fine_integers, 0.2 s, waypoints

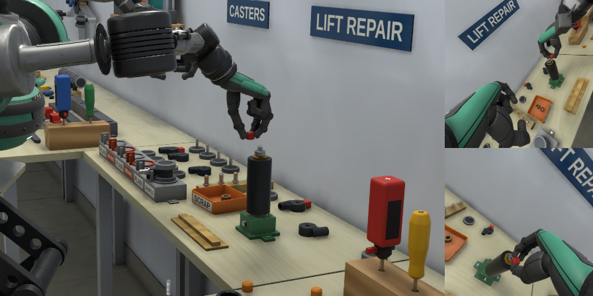R 527 161 223, 9 2 -100, 90 42 9, 11, tips 15 33 124, 24 59 125, 6 59 125, -10 42 56, -22 41 51. L 361 366 293, 4 -10 -99, -99 11 -5, 22, tips 17 -21 107, 17 -72 107, 6 -43 74, -10 -40 66, -21 -39 59. Camera 444 -1297 535, 2 97 -23, 100 -1 2
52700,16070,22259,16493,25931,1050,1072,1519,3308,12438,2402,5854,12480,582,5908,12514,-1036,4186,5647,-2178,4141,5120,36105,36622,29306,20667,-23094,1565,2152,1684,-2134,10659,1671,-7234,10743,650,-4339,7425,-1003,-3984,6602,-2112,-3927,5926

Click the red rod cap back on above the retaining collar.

54431,16709,21614,16469,25896,1143,0,1619,4708,11988,2304,5324,12351,580,5203,12262,-1040,4235,5597,-2110,4072,5165,36107,36618,29304,20659,-23090,1573,2183,1694,-2049,10651,1647,-7253,10723,652,-4312,7353,-1010,-3976,6603,-2149,-3930,5843
